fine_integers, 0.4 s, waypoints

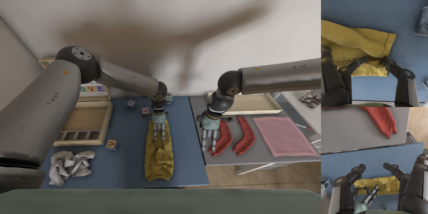R 409 -217 950, -1 0 -100, -100 0 1, 42, tips 0 -31 145, 23 99 132, 0 29 146, -23 101 131. L 504 9 839, 0 0 -100, 100 3 0, 31, tips 0 26 144, 23 -97 133, 0 -23 146, -23 -97 134. Base. Head 0 52. Camera 130 -1 1507, 61 0 -79, 0 -100 0
40856,-21654,95044,22170,-22169,-61,4209,0,-3097,14485,2303,9929,13213,0,2882,14630,-2303,10086,13080,50414,866,83893,-21898,-22472,20,3117,0,2611,14422,2303,-9742,13345,0,-2276,14592,-2303,-9748,13352,0,0,0,4,9087

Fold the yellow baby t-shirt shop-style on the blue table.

40853,-21667,95026,22168,-22170,-62,4199,0,-3023,14443,2303,10224,12929,0,2919,14637,-2303,10314,12856,49941,919,83744,-21854,-22409,103,3383,0,2661,14522,2303,-10263,12947,0,-2412,14653,-2303,-10224,12877,-5,-2,-4,4,9102
